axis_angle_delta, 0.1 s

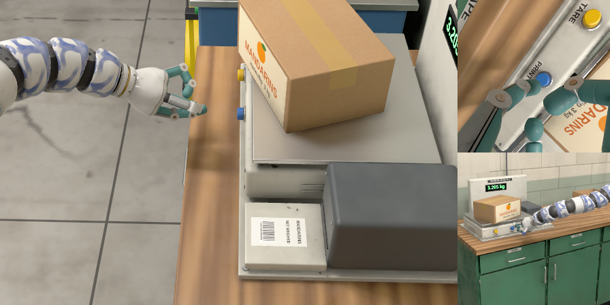R 284 -1003 928, -43 -73 -53, -27 -46 85, 10, tips 0 1 146, 17 10 109, -17 10 108. Camera -451 -362 1755, 51 -50 -70, -69 -72 1

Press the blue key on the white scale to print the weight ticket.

position: 2.6 2.5 1.8; rotation: -0.50 0.67 -0.55 0.3; thumb: 0.0 -0.1 0.0; index: 0.0 0.0 0.0; middle: 0.1 -0.1 0.1
